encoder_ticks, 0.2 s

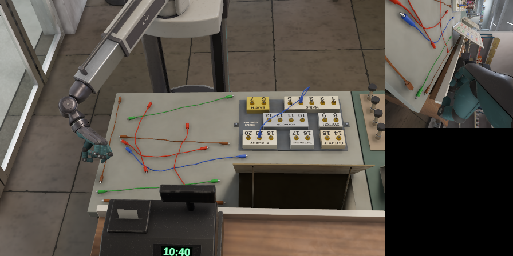R joints 26 77 174 63 -66 -153, 769 -170 107, 77 -1 -64, 4 100 3, 12, tips 17 26 104, 18 70 105, 6 36 86, -9 31 78, -18 32 70. Torso joints 696. Base. Camera 1724 432 1484, -63 -15 -76, -13 99 -9
2344,2923,174,2764,1301,302,12,17,26,104,18,70,105,6,36,86,-9,31,78,-18,32,70,696,0,0,2048

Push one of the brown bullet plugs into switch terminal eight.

2350,2892,188,2768,1313,256,12,17,26,104,17,70,105,6,36,86,-9,31,77,-18,32,71,696,0,0,2048
